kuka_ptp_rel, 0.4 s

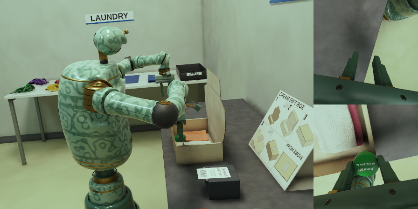R joints 89 41 -85 123 123 -115 121, 384 -143 126, -1 -1 -100, 0 -100 1, 48. L joints 105 82 -88 129 138 -119 -2, 348 353 198, 0 -1 -100, -100 0 0, 30. Torso joints 337. Base. Camera 300 -1398 638, -1 96 -27, 100 -2 -8

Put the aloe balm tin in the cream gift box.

R: PTP_REL {A1 0.81, A2 -14.22, A3 -1.30, A4 -7.77, A5 -0.25, A6 -0.08, A7 6.54}
R: GRIP(42.0)
L: PTP_REL {A1 -0.19, A2 -0.02, A3 -0.08, A4 0.00, A5 -0.30, A6 0.24, A7 -0.14}
SET_torso({t1 1.1})
